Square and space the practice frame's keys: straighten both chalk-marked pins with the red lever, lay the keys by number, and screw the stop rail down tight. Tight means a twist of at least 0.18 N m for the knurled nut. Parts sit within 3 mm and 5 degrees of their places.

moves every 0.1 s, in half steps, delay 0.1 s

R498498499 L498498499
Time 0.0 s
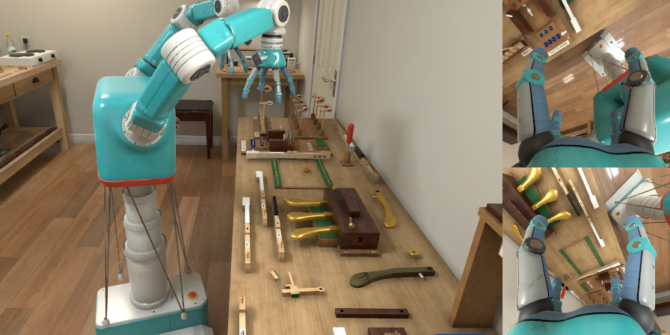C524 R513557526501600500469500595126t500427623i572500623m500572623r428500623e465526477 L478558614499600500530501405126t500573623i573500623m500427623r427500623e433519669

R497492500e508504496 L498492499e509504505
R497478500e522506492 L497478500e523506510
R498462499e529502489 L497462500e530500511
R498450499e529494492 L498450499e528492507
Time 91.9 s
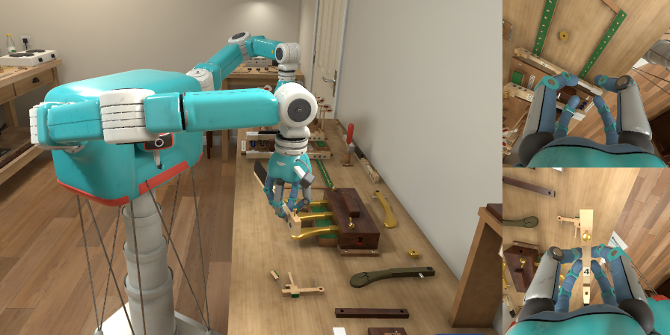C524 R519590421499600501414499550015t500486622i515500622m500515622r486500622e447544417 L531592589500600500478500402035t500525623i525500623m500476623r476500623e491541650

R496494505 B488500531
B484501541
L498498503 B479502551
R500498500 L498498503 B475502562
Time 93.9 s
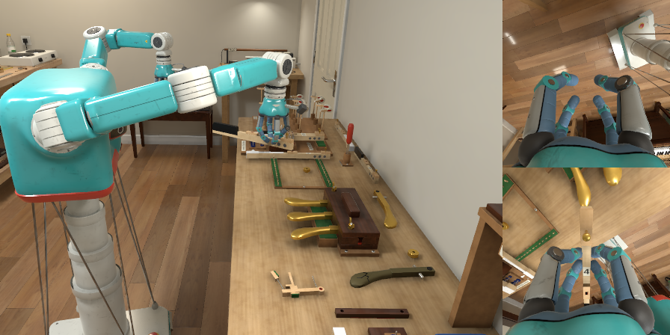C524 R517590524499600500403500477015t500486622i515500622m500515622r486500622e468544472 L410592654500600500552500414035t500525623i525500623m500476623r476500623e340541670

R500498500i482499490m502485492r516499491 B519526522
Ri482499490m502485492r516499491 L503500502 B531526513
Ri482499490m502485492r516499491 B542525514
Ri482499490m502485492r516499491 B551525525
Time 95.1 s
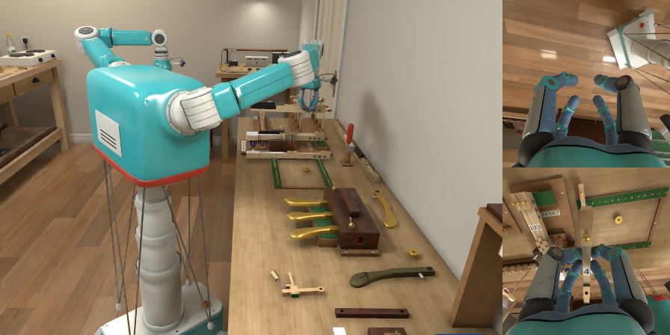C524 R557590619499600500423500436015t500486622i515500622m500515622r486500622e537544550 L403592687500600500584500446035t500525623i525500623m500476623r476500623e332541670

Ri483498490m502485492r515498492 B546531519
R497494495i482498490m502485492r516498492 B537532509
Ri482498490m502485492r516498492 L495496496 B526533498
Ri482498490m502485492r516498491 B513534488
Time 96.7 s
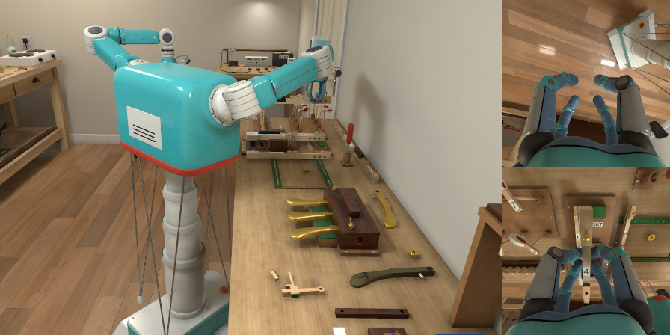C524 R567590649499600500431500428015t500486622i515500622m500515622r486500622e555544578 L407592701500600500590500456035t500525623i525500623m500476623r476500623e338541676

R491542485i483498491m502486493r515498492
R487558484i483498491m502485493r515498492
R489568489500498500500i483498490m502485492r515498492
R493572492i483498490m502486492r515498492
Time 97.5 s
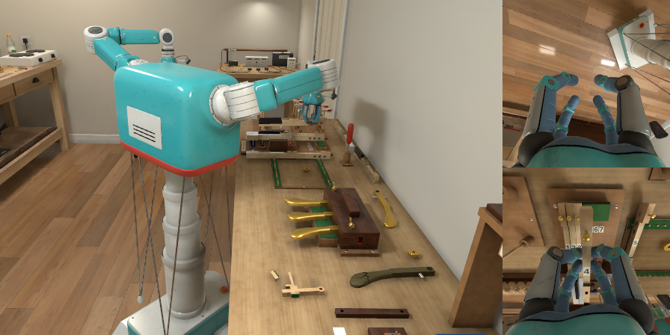C524 R564614646500600500431500427015t500486622i515500622m500515622r486500622e560554574 L407592701500600500590500456035t500525623i525500623m500476623r476500623e338541676

R498512499i483498491m502486492r514498492
Ri483498491m502486492r514498492
Ri483498491m502486493r514498492
Ri483498490m502486493r514498492
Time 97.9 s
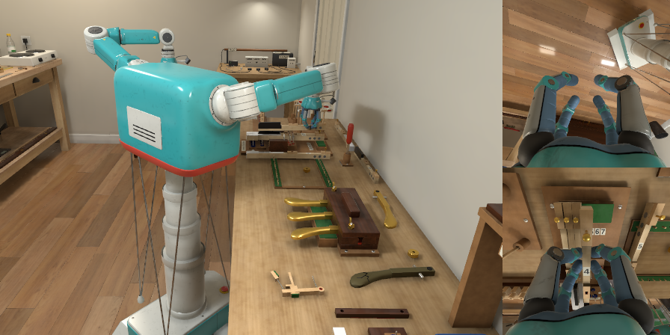C524 R564618646500600500431500427015t500486622i515500622m500515622r486500622e560556574 L407592701500600500590500456035t500525623i525500623m500476623r476500623e338541676

Ri483498490m502486492r514498492
R501500498502500501500i483498490m502486492r514498492
R501504498i483498491m503486492r515498492
R501508498500502503500i483498490m503486492r515498492
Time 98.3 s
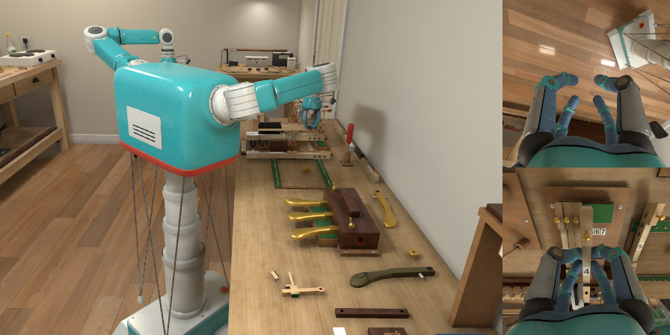C524 R564618646500600500431500427015t500486622i515500622m500515622r486500622e560556574 L407592701500600500590500456035t500525623i525500623m500476623r476500623e338541676

R500508500i483498490m503486492r515498492
R500508500i483498490m503486492r515498492
R500508500i482498490m503486492r515498492
R500508500500500503500i482498490m503486492r515498492
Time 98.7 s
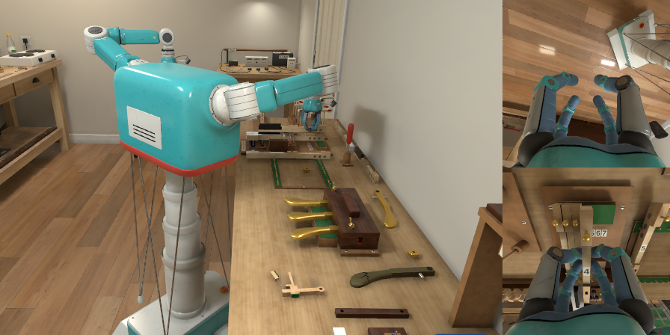C524 R565621646498600500431499428015t500486622i515500622m500515622r486500622e560558575 L407592701500600500590500456035t500525623i525500623m500476623r476500623e338541676

R498508499i483498490m503486492r515498492
R498508499501500498500i483498490m503486492r515498492
R497508498499500494500i482498490m503486492r515498492
R497506498501500493500i482498490m503485492r515498492
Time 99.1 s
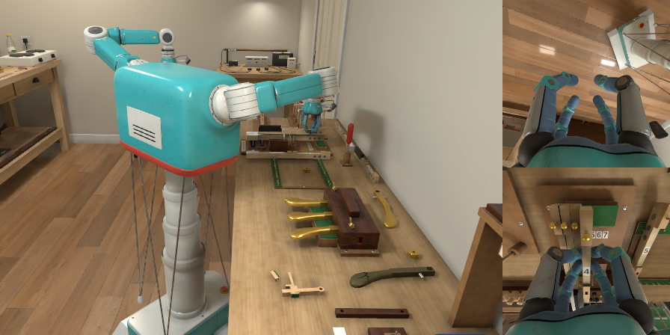C524 R565624647498600501431499428015t500486622i515500622m500515622r486500622e560559575 L407592701500600500590500456035t500525623i525500623m500476623r476500623e338541676

R496506499501500493500t501512493i482498490m503486492r515498491
R497508498501500493500i482498490m503486492r515498491
R498508499499500494500i482498490m503486493r515498492
R498506499500500497500i482498489m503485492r516498491
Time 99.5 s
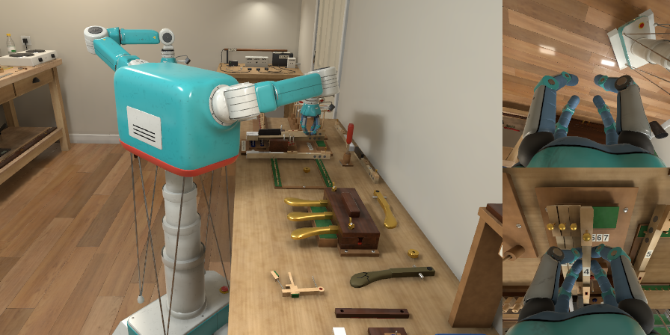C524 R564626647504600501430503428015t500486622i515500622m500515622r486500622e560559575 L407592701500600500590500456035t500525623i525500623m500476623r476500623e338541676

R498504499500500497500i481498489m503485492r516498491
Ri481498489m503484491r516498491
R498498499i481498489m503484491r516498491
Ri481498489m503484491r516498491
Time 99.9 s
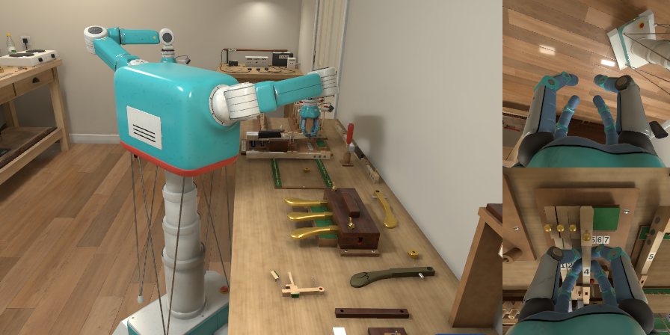C524 R564627647506600500430504428015t500486622i515500622m500515622r486500622e560559575 L407592701500600500590500456035t500525623i525500623m500476623r476500623e338541676

Ri481498489m503484491r516498491
Rt500507497i489499495m502491496r509499496
R498498499t500501500i499500500m500499500r501500500
Rt500499500i501500500m500501500r499500500
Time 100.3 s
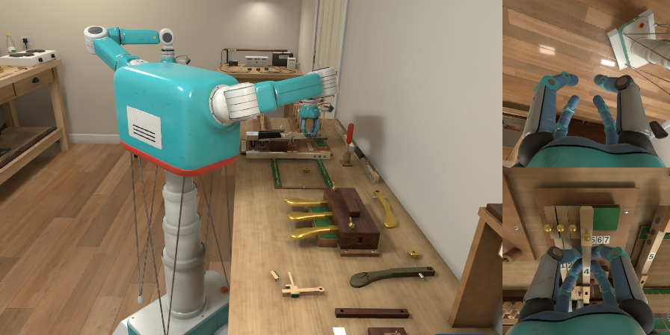C524 R564628647506600500430504428016t500486622i515500622m500515622r486500622e560560575 L407592701500600500590500456035t500525623i525500623m500476623r476500623e338541676

R498498499t500498500i502500500m500502500r498500500
Rt500497499i503500499m500503499r497500499
Rt500493500i506500500m500507500r493500500
R498490499t500492500i508500500m500508500r492500500
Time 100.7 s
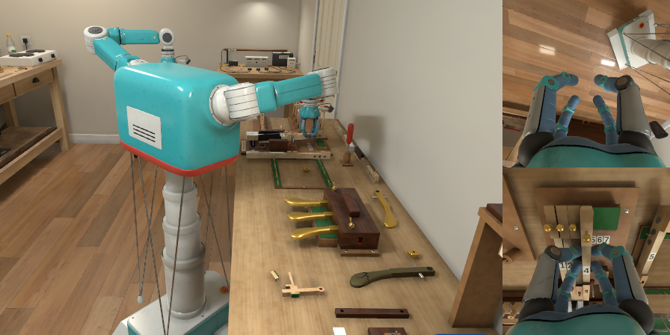C524 R564628647505600500431504428022t500482622i518500622m500518622r482500622e560560575 L407592701500600500590500456035t500525623i525500623m500476623r476500623e338541676

R498476499i506500501m500505501
R500458497
R498444493i501500500
R494438475
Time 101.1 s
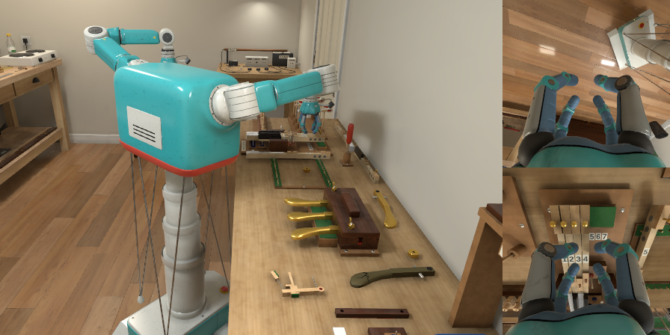C524 R564622646505600500431504428035t500475622i525500623m500525623r476500623e560557575 L407592701500600500590500456035t500525623i525500623m500476623r476500623e338541676

R486442443500500503500
R480460415501500506500
R476486397499500507500
R474512398
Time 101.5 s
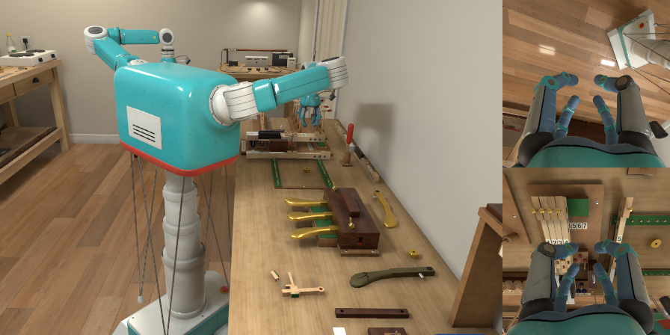C524 R560612629503600501430502428036t500475622i525500623m500525623r475500623e567549558 L407592701500600500590500456035t500525623i525500623m500476623r476500623e338541676

R476532415499500504500e520498429
R483542438
R489544463498500503500
R495542481
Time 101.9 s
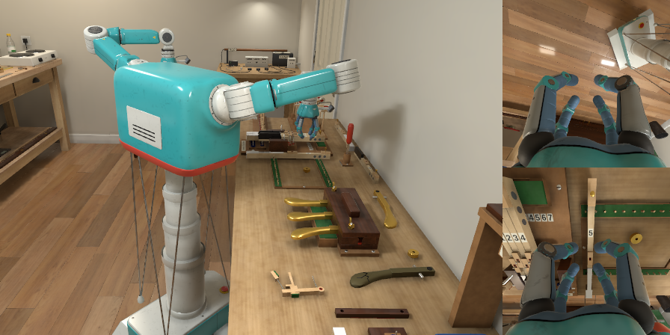C524 R557619616501600501430501428036t500475622i525500623m500525623r475500623e570549547 L407592701500600500590500456035t500525623i525500623m500476623r476500623e338541676

R498532493
R498518499
R498506499
hold
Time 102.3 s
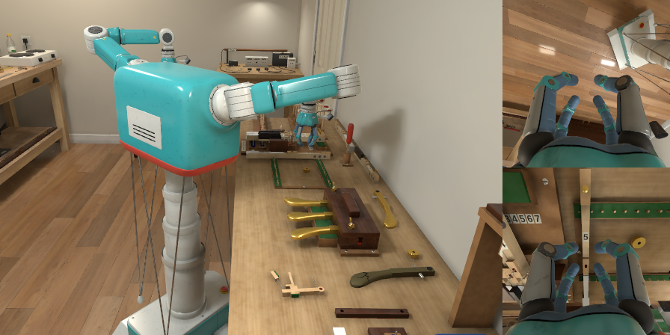C524 R556626614500600500430500428036t500475622i525500623m500525623r475500623e571552546 L407592701500600500590500456035t500525623i525500623m500476623r476500623e338541676

hold
R502508501t500496500i505500500m500505500r496500500
R502520501501498498500t500493500i507500500m500507500r494500500
R503528500
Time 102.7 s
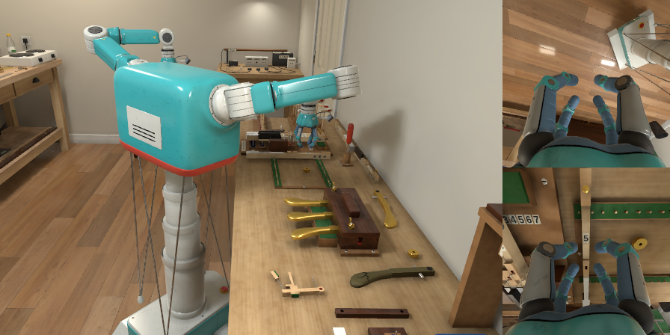C524 R556629615500600500431500428043t500472623i528500623m500528623r472500623e571554547 L407592701500600500590500456035t500525623i525500623m500476623r476500623e338541676

R501530498
R500526500
R498522499
R498518499
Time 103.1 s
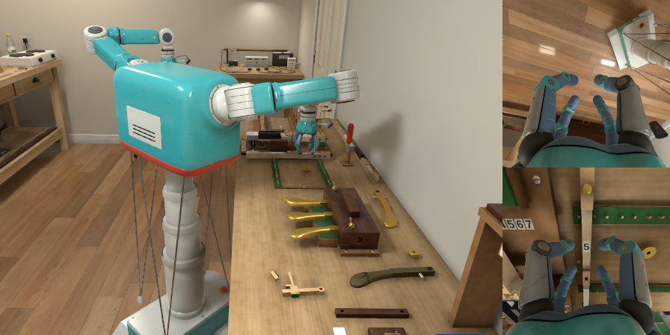C524 R557634615501600500431501428049t500468623i531500623m500531623r469500623e571557548 L407592701500600500590500456035t500525623i525500623m500476623r476500623e338541676

R498514499
R498508499
hold
hold
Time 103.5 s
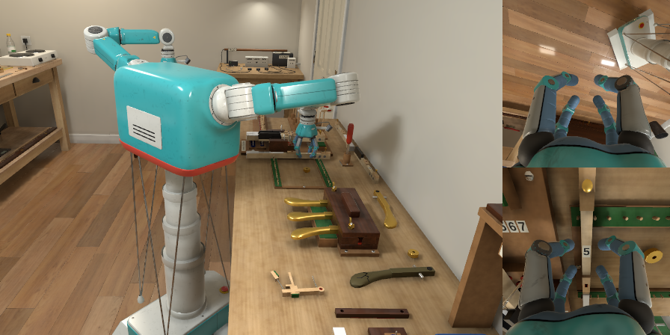C524 R557637615501600500431501428049t500468623i532500623m500531623r469500623e571559548 L407592701500600500590500456035t500525623i525500623m500476623r476500623e338541676

hold
R500498500t500507500i492500500m500492500r508500500
Rt500511500i488500500m500488500r511500500
Rt500511500i488500500m500488500r511500500
Rt500511501i488500500m500488500r511500500
Rt500502499i495500498m500495498r505500498
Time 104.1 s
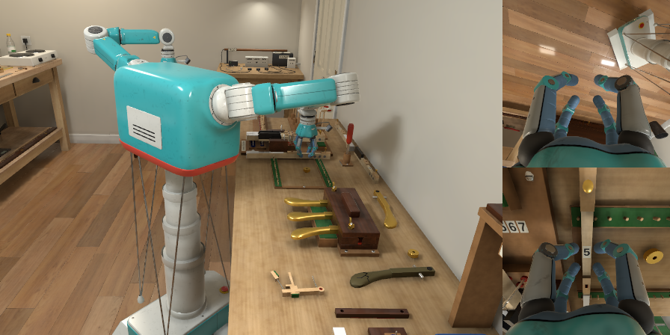C524 R557638615501600500431501428030t500478623i522500623m500522623r478500623e571559548 L407592701500600500590500456035t500525623i525500623m500476623r476500623e338541676

Rt500510495i484500492m500484492r516500492
Rt500516490i476500485m500476485r524500485
Rt500519489i473500483m500473482r528500482
Rt500519489i473500482m500472481r528500481
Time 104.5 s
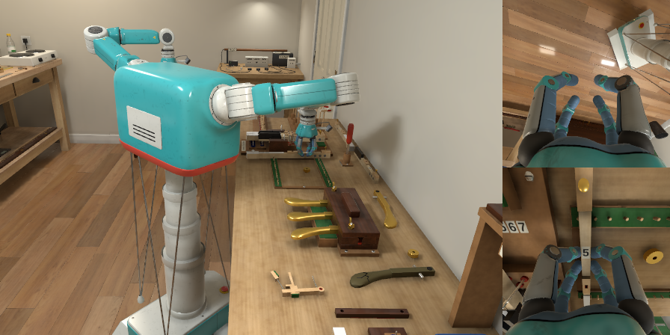C524 R557638615501600500431501428016t500484621i514500621m500515621r485500621e571559548 L407592701500600500590500456035t500525623i525500623m500476623r476500623e338541676

R498496499i473500481m500472480r529500480
R498482499t500518488
R500464500
R500446503
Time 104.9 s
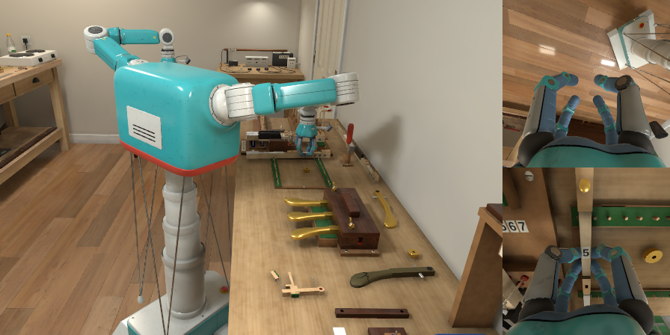C524 R557636615501600500431501428016t500485621i514500621m500515621r485500621e571558548 L407592701500600500590500456035t500525623i525500623m500476623r476500623e338541676

R499430507
R500416520
R497408539e486458524
R497418569e478468557
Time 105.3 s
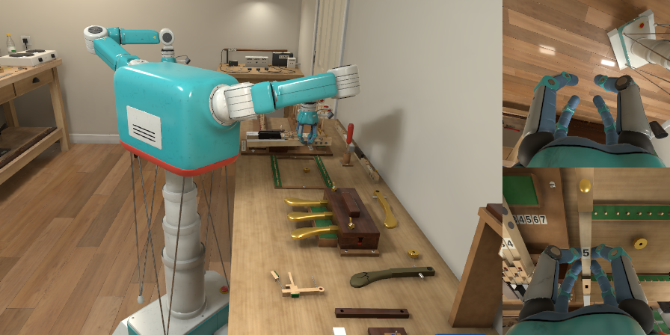C524 R557620618501600500431501428016t500485621i514500621m500515621r485500621e570549550 L407592701500600500590500456035t500525623i525500623m500476623r476500623e338541676

R497438592e472484577
R497472594500500503500e469500585
R496504583e469516578
R498528554
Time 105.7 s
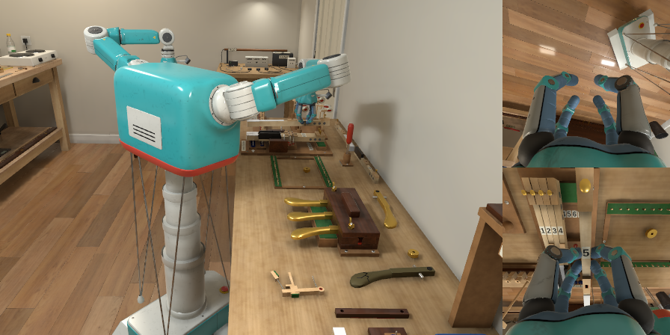C524 R556610637499600500431499428016t500485621i514500621m500515621r485500621e563549567 L407592701500600500590500456035t500525623i525500623m500476623r476500623e338541676

R499540527
R501536508
R499524502
R497512498
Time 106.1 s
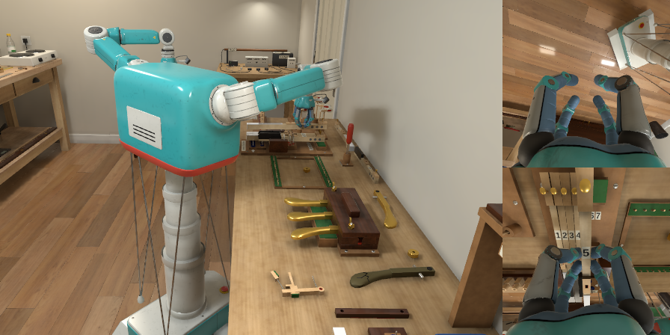C524 R556617643499600500431499428016t500485621i514500621m500515621r485500621e562553571 L407592701500600500590500456035t500525623i525500623m500476623r476500623e338541676

R497502498
hold
hold
R500498500
R500502500500502500500
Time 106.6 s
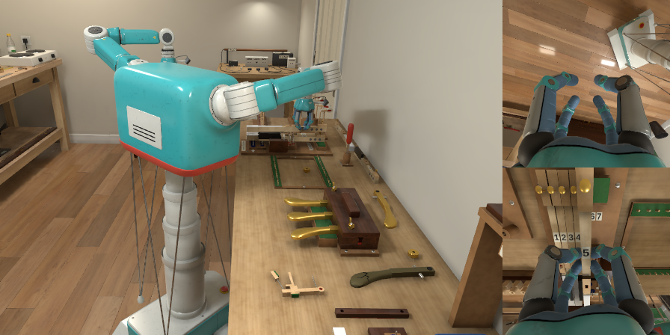C524 R556619643499600500431500428016t500485621i514500621m500515621r485500621e562554571 L407592701500600500590500456035t500525623i525500623m500476623r476500623e338541676

R498508499499502502500
R498508499497502500500
R500508500497502500500
R501508498
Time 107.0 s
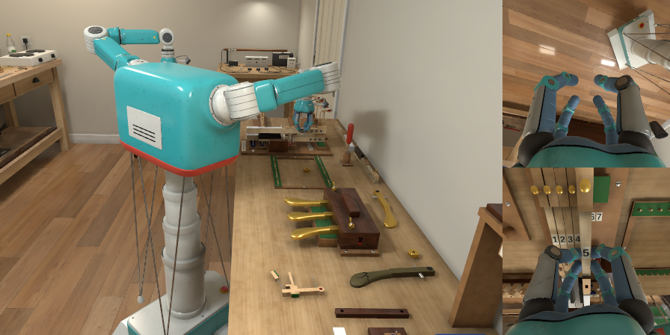C524 R556621643499600499430498429016t500485621i514500621m500515621r485500621e561555573 L407592701500600500590500456035t500525623i525500623m500476623r476500623e338541676

R500508497t500517489m499472479r529499478
R498508499m499472479
R498508499m499472479
R497506498499500494500m499472480r529499479
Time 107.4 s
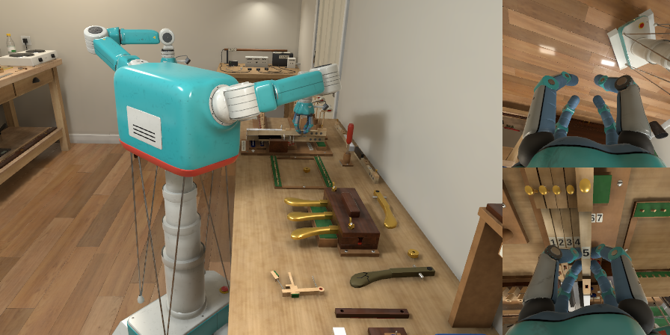C524 R556624643499600499430498429016t500485621i514500621m500515621r485500621e561556573 L407592701500600500590500456035t500525623i525500623m500476623r476500623e338541676

R496504499500500490500m499472480
R496504499501500488500m499472479
R496506499500500490500i473499481m499472479
R498506499501500493500i473499481m499472479
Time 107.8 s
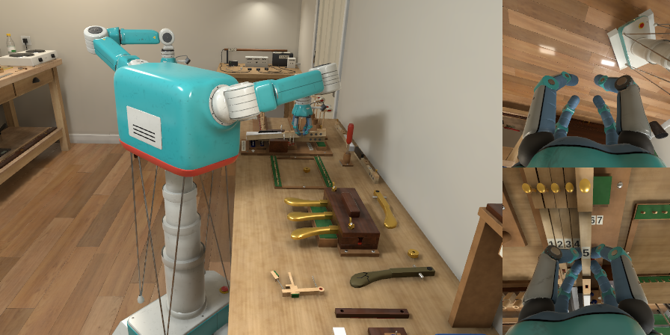C524 R556626643507600499430504429016t500485621i514500621m500515621r485500621e561556574 L407592701500600500590500456035t500525623i525500623m500476623r476500623e338541676

R498506499i473499481m499472479
R498502499i473499481m498472479
Ri473499481m498472479
Ri473499481m498471479
Ri473499481m498471479
Rt500513493i480499488m499479487r522499486
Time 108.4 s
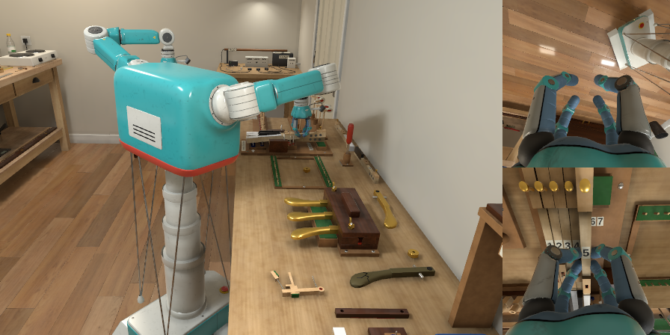C524 R555627643508600499430505429016t500485621i514500621m500515621r485500621e561556574 L407592701500600500590500456035t500525623i525500623m500476623r476500623e338541676

R498500499t500504498i494500497m500493497r507500497
Rt500499500i501500500m500501500r499500500
Rt500498500i502500500m500502500r498500500
Rt500497500i503500500m500503500r496500500
